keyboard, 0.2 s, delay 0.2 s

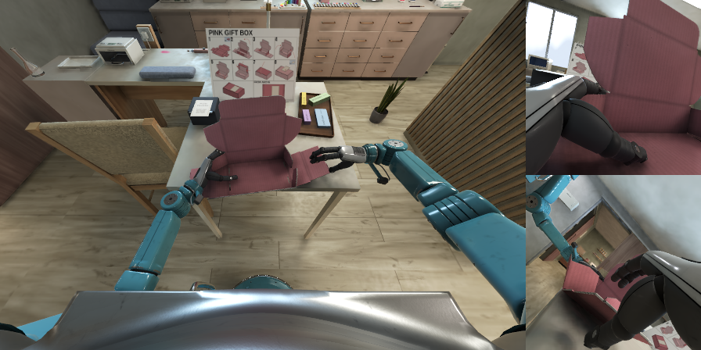R 201 483 367, -74 68 5, -68 -73 -4, 83, tips 15 -3 124, 21 96 125, 4 96 125. L -119 517 390, 84 38 39, 20 44 -88, 87, tips 25 -3 126, 23 -107 123, 4 -103 125. Base. Head 0 56. Camera 1323, 0 83 56, 100 0 0

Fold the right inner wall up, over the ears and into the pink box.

R> a15 r20 s2 l3 x1 L> thumb 1 0 0 index -1 3 0
